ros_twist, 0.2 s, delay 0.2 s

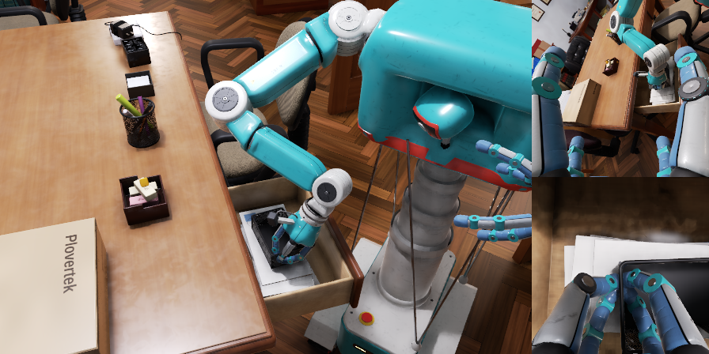R 414 -223 688, 38 -31 -87, -92 -16 -35, 0, tips 0 -6 122, 7 0 122, 0 8 122, -7 0 123. L 438 109 1086, -14 -94 -32, -99 16 -4, 126, tips 0 73 123, 73 0 123, 0 -73 123, -73 0 123. Camera 1002 101 1557, -62 -39 -68, -53 85 0

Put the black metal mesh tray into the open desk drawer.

right_twist: {linear: {x: 0.000, y: 0.000, z: 0.000}, angular: {x: 0.00, y: 0.00, z: 0.00}}
right_gripper: {position: 0.000}
right_thumb: {thumb_x: 0.000, thumb_y: 0.000, thumb_z: 0.000}
right_index: {index_x: 0.000, index_y: 0.000, index_z: 0.000}
right_middle: {middle_x: 0.000, middle_y: 0.000, middle_z: 0.000}
right_ring: {ring_x: 0.000, ring_y: 0.000, ring_z: 0.000}
left_twist: {linear: {x: 0.000, y: 0.000, z: 0.000}, angular: {x: 0.00, y: 0.00, z: 0.00}}
left_gripper: {position: 0.126}
left_thumb: {thumb_x: 0.000, thumb_y: 0.000, thumb_z: 0.000}
left_index: {index_x: 0.000, index_y: 0.000, index_z: 0.000}
left_middle: {middle_x: 0.000, middle_y: 0.000, middle_z: 0.000}
left_ring: {ring_x: 0.000, ring_y: 0.000, ring_z: 0.000}
